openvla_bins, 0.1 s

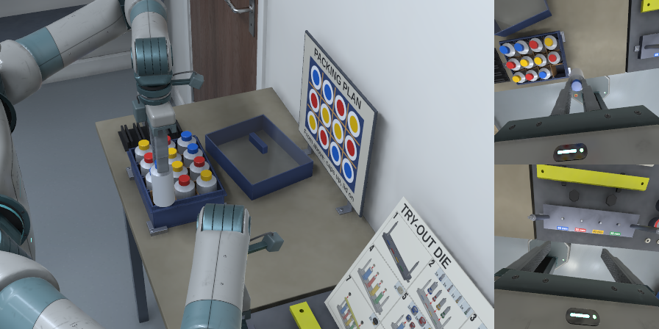R -37 293 1237, -1 77 64, 30 61 -73, 128. L -183 -6 1552, -1 77 63, 34 60 -72, 25. Base. Camera 1228, 1 -77 -64

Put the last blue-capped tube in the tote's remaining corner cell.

128 128 128 128 128 128 255 126 121 139 128 128 128 42 128 128 128
